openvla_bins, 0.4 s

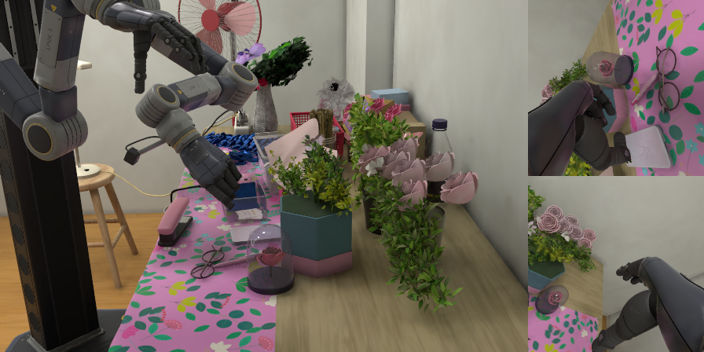R -155 -164 1001, 28 96 9, 92 -24 -32, 96, tips 15 -12 123, 21 106 124, 4 106 125, -13 107 122, -28 104 102. L -73 55 1205, 48 70 52, -43 -33 84, 16, tips 17 -25 107, 17 -68 108, 6 -43 74, -10 -40 66, -22 -39 59. Camera 547, -4 -94 -33

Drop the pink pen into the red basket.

128 128 128 128 128 128 255 128 128 128 128 128 128 128 128 128 128 128 128 128 128 128 141 176 100 125 144 119 42 128 128 128 128 128 128 128 128 128 128 128 128 128 128 128
